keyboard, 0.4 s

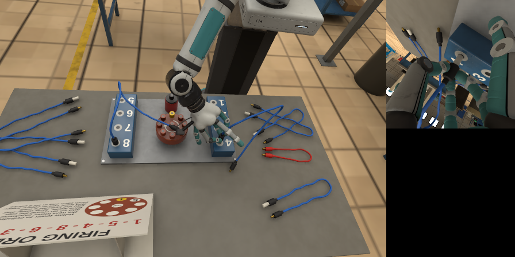R 172 630 381, 64 72 -26, 44 -7 90, 16, tips 0 -16 146, 89 -28 145, 9 13 146, -10 14 146, -94 -30 144. Base. Camera 1537, 10 84 54, 99 -12 0

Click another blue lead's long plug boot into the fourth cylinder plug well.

> d1 f7 x15
